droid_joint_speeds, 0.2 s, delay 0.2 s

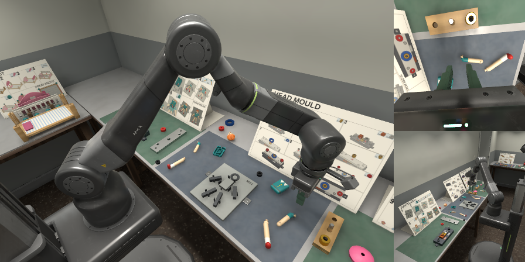R joints 39 55 67 0 57 51, 492 -429 109, 1 0 -100, -100 0 -1, 28. Torso joints 484. Base. Camera 35 -532 687, 50 62 -60, 72 -69 -11

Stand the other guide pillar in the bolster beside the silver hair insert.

[0.14, 0.26, -0.51, 0.00, 0.25, -0.14, 0.75, 0.000, 0.000, 0.000, 0.00]
